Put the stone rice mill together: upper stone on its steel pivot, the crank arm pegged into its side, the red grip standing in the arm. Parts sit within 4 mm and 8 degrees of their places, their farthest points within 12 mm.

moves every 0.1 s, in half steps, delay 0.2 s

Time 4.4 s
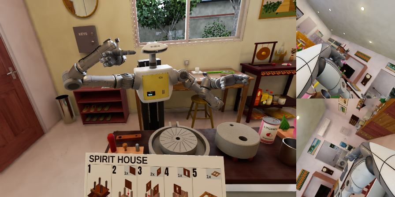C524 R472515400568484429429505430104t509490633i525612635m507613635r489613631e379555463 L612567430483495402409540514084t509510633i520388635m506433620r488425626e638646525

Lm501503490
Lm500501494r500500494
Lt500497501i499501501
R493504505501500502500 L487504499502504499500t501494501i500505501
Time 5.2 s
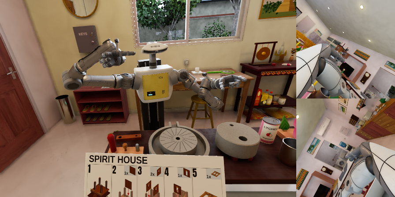C524 R471517400569487429429505430104t509490633i525612635m507613635r489613631e376555467 L608569429479498402411541519061t510502634i517397636m506453581r489457571e638645524

R445548515514496518500 L406532473519528488500t502491500i500510500e505478467
R441552515514496518500 L405534471520528487500t502490500i500510500e505476461
R442552516515496520500 L405536471520530487500t502491500i500510500e503474457
R444552517515496520500 L405536471520530487500t502491500i500510500e501474452
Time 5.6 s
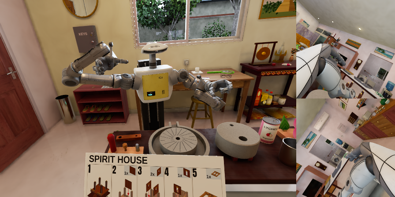C524 R460528403571501430430503429104t509490633i525612635m507613635r489613631e366552489 L588576423461513409420545541042t512490634i516410636m506453581r489457571e638641517

R444552516517494519500 L405536471520530487500t502492500i500505500e497472447
R444552516517494519500 L405534471520530487500t501493500i500506500e493472444
R444550516515496520500 L404534469520530487500t499501499i500505499e489472439
R444550516515496520500 L404534469520530485500t500491498i501516497m500500498r500499498e487468438
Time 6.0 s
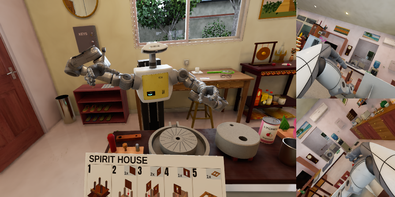C524 R446542406572521434433501426104t509490633i525612635m507613635r489613631e365540516 L564586416443532424438544565025t514478634i517421636m506453580r489457571e637636506

R443552514515496520500 L403536468518530486500t500499500i499501500m500500499r501500500e482468438
R444552516515496520500 L401536468519530488500t500498501i499497501m500500501e477466436
R444552516517496519500e515486539 L404534469520530487500m500500501r500500501
R444552516516496517500 L404534469520530487500
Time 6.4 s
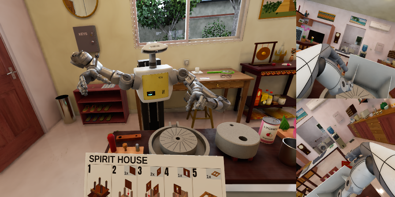C524 R434554409570538440435500424104t509490633i525612635m507613635r489613631e370532531 L543595410433547443458539582019t514475634i516426635m507453580r490457571e632630492

R445552515514496518500 L403534468520530487500
R445552515515496520500 L401534468519530488500
R447552514515496520500 L401534468519528488500e452456434
R451548512514496518500 L401534468519528488500
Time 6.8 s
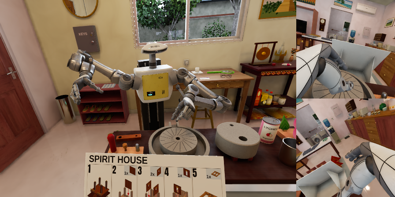C524 R421566411566553447437500423104t509490633i525612635m507613635r489613631e370532537 L522603403428560466480529594020t514475634i516425636m507453580r489456571e624623478

R457540512512496517500 L403534468518528486500
R468532512510496513500 L403536468518528486500
R478522509506498508500 L401534468519528488500
R489510505502500506500 L404532469519528488500
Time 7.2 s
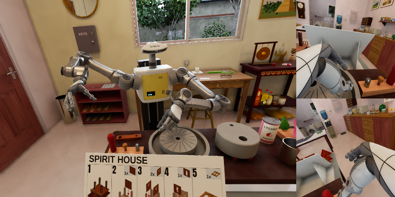C524 R412575413561564453439500421104t509490633i525612635m507613635r489613631e369535539 L503611398429569487500518598020t514475634i516425636m507453580r489456571e612613464

L409532470519526488500e416442447
L426524475513520490500e428448459
L447516484508514494500e442466472
L473506492505508496500e466482486
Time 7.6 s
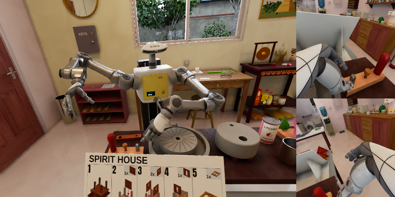C524 R410578414559567454439500421104t509490633i525612635m507613635r489613631e369535540 L483619392435576511521503598020t514475634i516425636m507453580r489456571e596602453

hold
hold
hold
R502498504 L501498502
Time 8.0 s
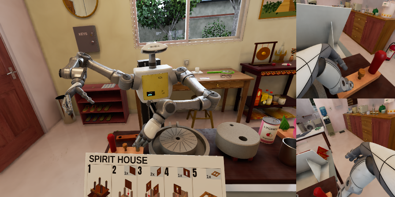C524 R410578414559567454439500421104t509490633i525612635m507613635r489613631e369535540 L478621390438577517526500597020t514475634i516425636m507453580r489456571e592600452

hold
hold
R502496506 L502496504
hold
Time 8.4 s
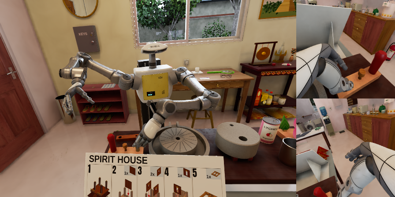C524 R410578414559567454439500421104t509490633i525612635m507613635r489613631e369535540 L478621390438577517526500597020t514475634i516425636m507453580r489456571e592600452

hold
R503496503
hold
L503502503
L503510503
L505520502
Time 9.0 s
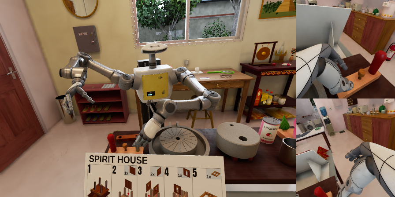C524 R410577414559567454439500421104t509490633i525612635m507613635r489613631e369535540 L478621390438577517526500597020t514475634i516425636m507453580r489456571e592600452

L505528502
L505532502t501496500i500503500
L505528502t501493500i500506500
L503522501i500506500
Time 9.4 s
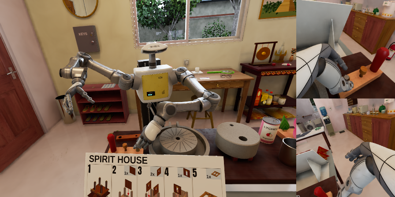C524 R410577414559567454439500421104t509490633i525612635m507613635r489613631e369535540 L478626390438577517526500597019t514475634i516425636m507453580r489456571e592604453

L503512501t501495500i500506500
Lt501495500i501506500
Lt500501500i501506500
L502498504t500498499i500503499
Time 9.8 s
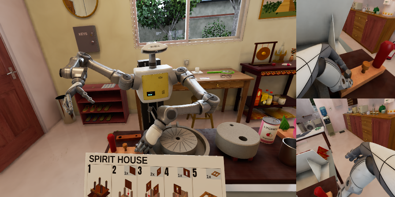C524 R410577415559567454439500421104t509490633i525612635m507613635r489613631e369535540 L479630390438577517526500597008t516468635i517433636m507453580r489456571e592606453

R505498502500498500500 L502494504t501489497i501509497m500500499r500500499
R517500499500496500500 L501478502t502480494i502515494m500500496r500500497
R536504493500494500500 L503458501t503476492i504520492r500500497
R558508488500490500500 L506444504500496500500t502477492m500500497r500500497
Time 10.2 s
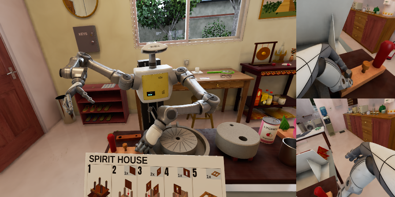C524 R411578414559567455440500420104t509490633i525612635m507613635r489613631e369535539 L479628390438577517526500597006t516467634i517435635m507453579r489456570e592605453

R576512485500486500500 L519438505501488502500t502478493i503520492m500500497r500500497
R588514482500484500500 L550436505498480501500t502479493m500500497r500500497
R594514481500482500500 L579438507500474500500t502478493m500500497r500500497e558474514
R598514480500482500500 L595442509500472500500t502478493m500500497r500499497e567472519
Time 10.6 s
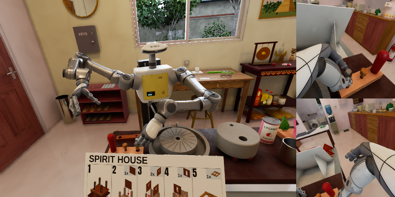C524 R426580411563567461448500415104t509490633i525612635m507613635r489613631e367536528 L483616390437577511518500598006t516466634i518435635m507453574r489456566e596600453

R596514480500484500500 L600448509500472500500t503478493m500500497r500499497
R593516479500484500500 L602454509500474500500t503478492m500500497r500499497
R593514479500482500500 L604458510500474500500t503478492m500499497r500499498
R593514479499482498500 L606464509500472500500t503478492r500499498
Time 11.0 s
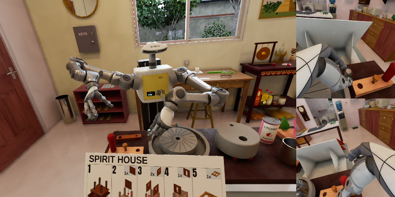C524 R447584406568567470459500409104t509490633i525612635m507613635r489613631e363546508 L504605391436576498497500600006t516466634i518435635m507453570r489455562e611596458

R594514481497484499500 L604476510502470499500t503479493m500499498r500498499e561486537
R591514483498484501500e522554395 L595498509502468499500t503479493e552496534
R578510484500486500500 L576516509500468500500t503479493e537514530
R558508488500490500500 L544534507500476500500t503479493
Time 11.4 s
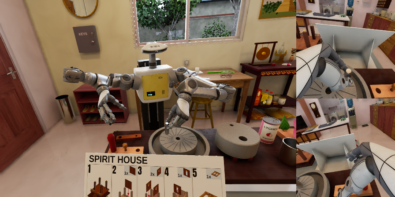C524 R464587402571567477469500405104t509490633i525612635m507613635r489613631e365558485 L523601392437576485478500597006t516466634i518435635m507452568r489453560e624594466

R536506493500494500500 L517534504502486499500t503479493
R517502499 L503522503502494499500
hold
hold
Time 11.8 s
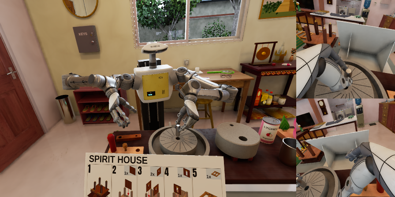C524 R475589400572567483476501403104t509490633i525612635m507613635r489613631e369563475 L531607392440576476463500593006t516466634i518435635m507452567r489453560e626599469

hold
hold
hold
R501498502
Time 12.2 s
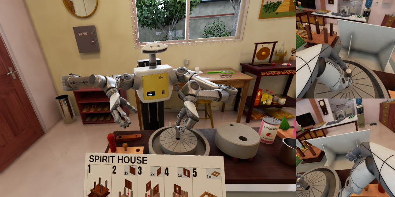C524 R475589400572567482476500403104t509490633i525612635m507613635r489613631e369563475 L531607392440577476463500593006t516466634i518435635m507452567r489453560e626599469

L503498503
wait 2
L502502504499498498500
L501510506
L501514506499500498500
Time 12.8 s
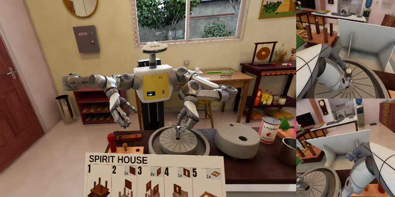C524 R475589400572567482476500403104t509490633i525612635m507613635r489613631e369563475 L532608392441577476462500593006t516466634i518435635m507452567r489453560e626599469

L502514504
L503518503
L502520504
L502514504
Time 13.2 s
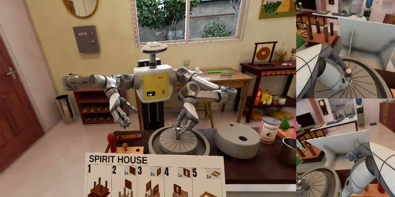C524 R475589400572567482476500403104t509490633i525612635m507613635r489613631e369563475 L531611392441577476462501593006t516466634i518435635m507452567r489453560e626601470

hold
hold
hold
Lt503484495i502516494
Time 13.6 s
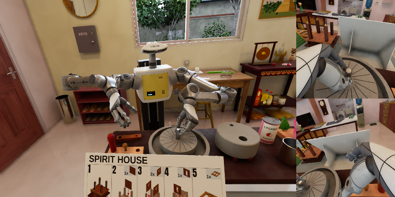C524 R475589400572567482476500403104t509490633i525612635m507613635r489613631e369563475 L531612393441577475463501593006t516466634i518435635m507452567r489453560e626602470

L503506501t501495499i500505499
L501504502t500501500i500499500
R503498501 L501500502500500500500
L502494504i500499500
L502490504t500500499
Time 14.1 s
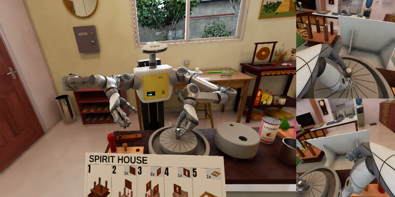C524 R475589399572567482476501403104t509490633i525612635m507613635r489613631e369563475 L531612393441577476463501593010t515468634i518433636m507452567r489453560e626602470

L503478501t500502500i500497500
L503466501t499504500i500496500
L502460499e501470493
L502462499t500498500i499502500m500501513r500504511
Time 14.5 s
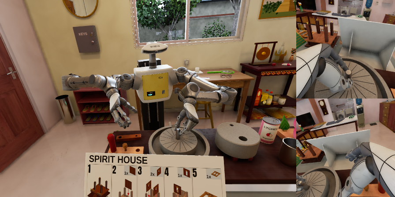C524 R475589400572567482476500403104t509490633i525612635m507613635r489613631e369563475 L532607393441577476463501593014t515471634i518430636m507452567r489453560e626600469

Lt501494500i499505500
Li500505500
L503502503t500496500i500506500
L503504503t500496500i500506500
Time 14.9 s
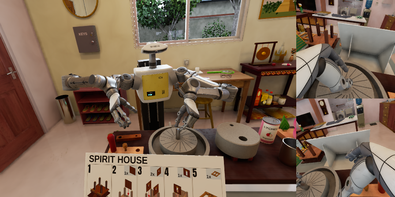C524 R475589400572567482476500403104t509490633i525612635m507613635r489613631e369563475 L532604392441577476463501593006t516466634i517434636m507453580r489457571e626596468

L501504502t501496500i501506500
L501504502t501496500i501506500
Lt501496500i501506499
L502504504t500496500
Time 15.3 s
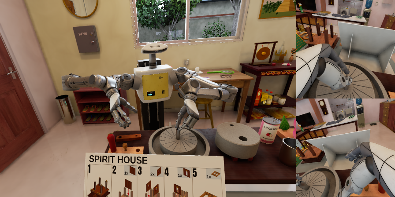C524 R475589400572567482476500403104t509490633i525612635m507613635r489613631e369563475 L532605392441577476463501593000t517462634i518441636m507453580r489457571e626597469

L502512504t501496500
L503520501t500499500
L502528499t501493497i501507497m500500499r500500499
L502538499t501486495i502515494m500500496r500500497
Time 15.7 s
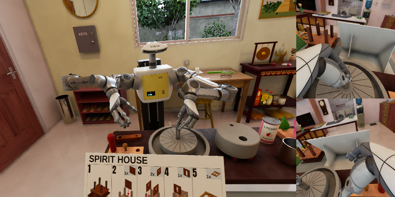C524 R475589400572567482476500403104t509490633i525612635m507613635r489613631e369563475 L532605393441577475463502593000t517459634i518444635m507453580r489457571e626598469

L504546498t502480492i504521491
L501550497t502480492i504520491m500500497r500500497
L500550500t502479492m500500497r500500497
L500550500t502480492m500500497r500500497
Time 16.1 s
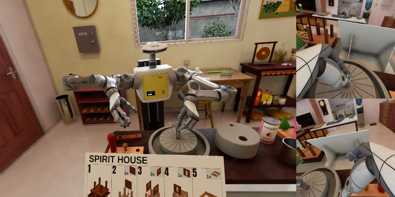C524 R475589400572567482476500403104t509490633i525612635m507613635r489613631e369563475 L532609392440576475463502593000t517459634i518445635m507452576r489457567e626601470

L500550500t502480492m500500497r500499497
L502548499t502480492m500500497r500499497
L503542501t502480492m500500497r500499497
Lt502480492m500500497r500499497
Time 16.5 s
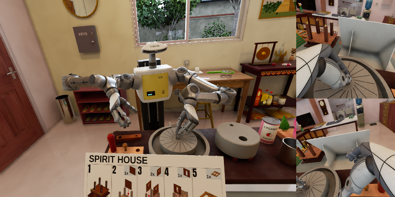C524 R475589400572567482476500403104t509490633i525612635m507613635r489613631e369563475 L532612392440576474463502593000t517459634i518445635m507452572r489456563e626604471

Lt502480492m500500497
Lt502480492m500499497r500499499
R506500498 L502538499t502481493i504519491r500499499
R519502498 L502524499t499496499i501502499m500500502r500500502e499498498
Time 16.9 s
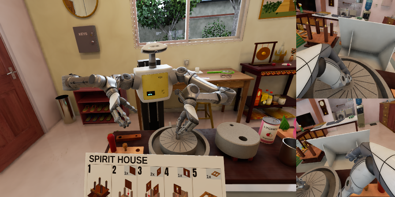C524 R475589400572567482476500403104t509490633i525612635m507613635r489613631e369563475 L532612392440576474463502593000t517459634i518445635m507452568r489455561e626604471

R539506499 L502506499t495524504i498469504m500500505r500501506e497484493
R565512498499500503500 L502482499t492545501i496446500m500501510
R585514500500500504500 L501454502501502497500t492549499i498451498m500501505r500501506
R596514505500500504500 L500418504499506498500t496531495i501474495m500500503r500501505
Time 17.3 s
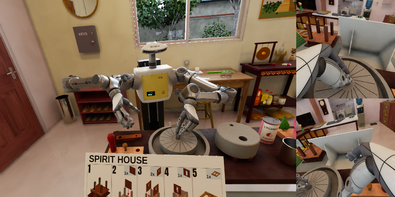C524 R483591399572567482476500403104t509490633i525612635m507613635r489613631e373566467 L532611392441577476462500593032t513481638i516414639m507452574r489455566e626601470

R601516507500500504500 L501398506500508496500t498512497m500500504r500501504
R605520505502500504500 L500390504500508496500e496420486
R605520501502500504500 L502390504501508497500e495418489
R605520501500502504500 L509390501501508497500e498424494
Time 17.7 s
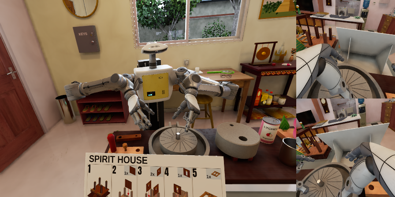C524 R506596399570570483476501403104t509490633i525612635m507613635r489613631e390572448 L532589392442579479468501595074t509510633i517388634m507453580r489457571e626587467

R604520503500502504500 L520394502500508496500e501428502
R604518503500500504500 L542404502500508496500
R604520503500500504500 L564416501501510497500
R603522501 L582434499499510498500
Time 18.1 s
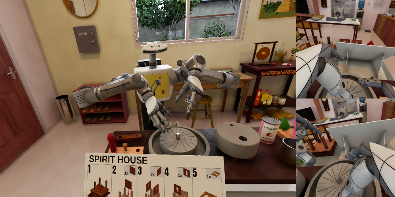C524 R525600399568572483476500403104t509490633i525612635m507613635r489613631e412575434 L536570392443580483473501596074t509511633i517388634m507453580r489457571e627571468

R603522501502500504500 L598452499498510496500
R601520502502500504500 L604470499500508496500
R601518502500502504500 L606482498500508496500
R600520500 L604492499501508497500
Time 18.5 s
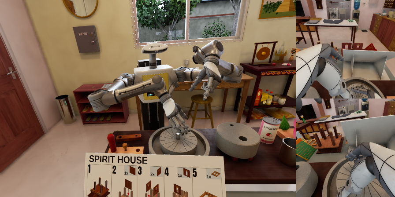C524 R548605399565574484476501403104t509490633i525612635m507613635r489613631e435577426 L556559391444582487480502598074t509511633i517388634m507453580r489457571e635566476

R600520500501500502500 L606494498501508497500
R594518501501500502500 L606500498500506496500
R585518500499502503500 L604500499500506496500
R565512500 L604500499500506496500e521498528
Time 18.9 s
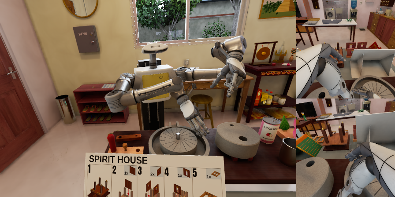C524 R570609399563576484475501403104t509490633i525612635m507613635r489613631e458578425 L579558391445583491486502599074t509511633i517388634m507453580r489457571e643567485

R544508501500500500500 L604500499500508496500
R518502501 L602500500500508496500
L601506498500506496500
L597520498500508496500
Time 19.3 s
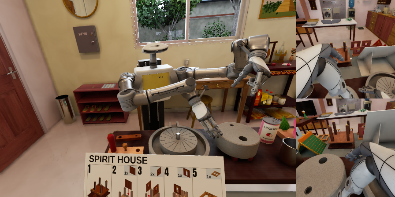C524 R580612399562577484475500403104t509490633i525612635m507613635r489613631e469578426 L605559390446584494492502600074t509511633i517388634m507453580r489457571e647567491

L591538498500508496500
R498498501 L578562499502508495500
L561580500500510496500
L544594501500510496500
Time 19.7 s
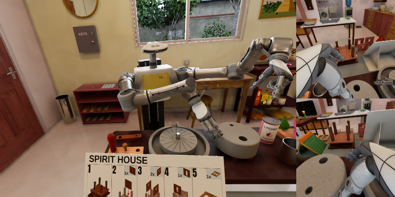C524 R580612399562577484475500403104t509490633i525612635m507613635r489613631e469578426 L622567390448586498498501600074t509511633i517388634m507453580r489457571e649570493

L527600502500508496500e508544509
L513604501500508496500e508542508
L505602502500508496500
L501600502500506496500
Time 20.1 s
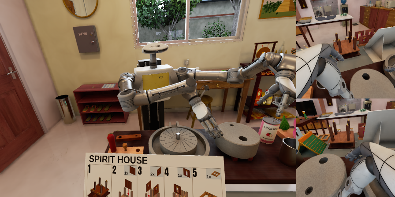C524 R580612399562577484475500403104t509490633i525612635m507613635r489613631e469578426 L630592390451587502505501600074t509511633i517388634m507453580r489457571e651579496

L498594501500506496500
L496574502
L496548502501504497500
L496522502
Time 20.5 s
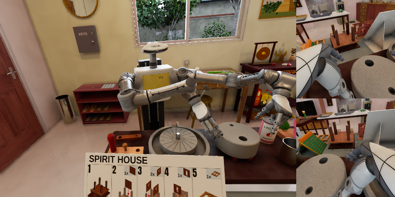C524 R580612399562577484475500403104t509490633i525612635m507613635r489613631e468578426 L631609390453588504509500600074t509511633i517388634m507453580r489457571e652588498

hold
hold
L497496503
hold
hold
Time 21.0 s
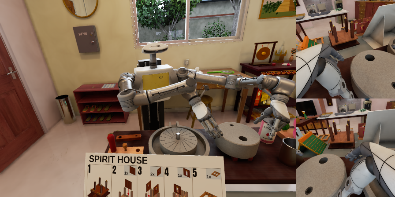C524 R580612399562577484475500403104t509490633i525612635m507613635r489613631e468578426 L630612390453588505510500599074t509511633i517388634m507453580r489457571e652590498

R496498502 L496496502
R494498502 L493494503
hold
hold
hold
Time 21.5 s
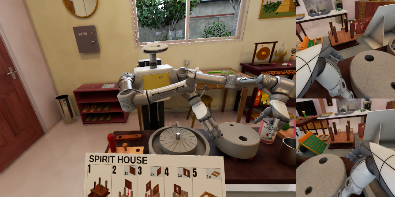C524 R580612399562577484475500403104t509490633i525612635m507613635r489613631e468578426 L630612390453588505510500599074t509511633i517388634m507453580r489457571e652589498

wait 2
Li501500500m499500507r500500502
Li504500500m498492529r500503517
Li507500500m498464548r498482548
Li506500501m500440543r497446555
Lm501447521r499432536
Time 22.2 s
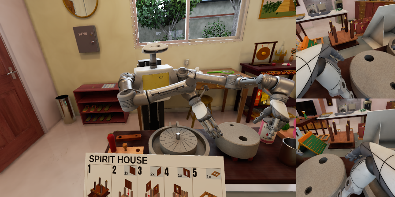C524 R580612399562577484475500403104t509490633i525612635m507613635r489613631e468578426 L630612390453588505510500599076t509511633i520388634m506449603r489460584e652589498

Lm502472504r502458510
Li501500500m501490500r502482499
Lr501491499
R498502501 L496502502r500493499
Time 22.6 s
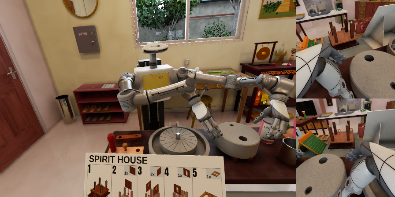C524 R580612399562577484475500403104t509490633i525612635m507613635r489613631e468578426 L630612390453588505510500599104t509510633i524388635m506390635r488395632e652589498

R500516500 L494516502
R503532501 L491532504
R504546500 L486546504
R506548499 L482548503
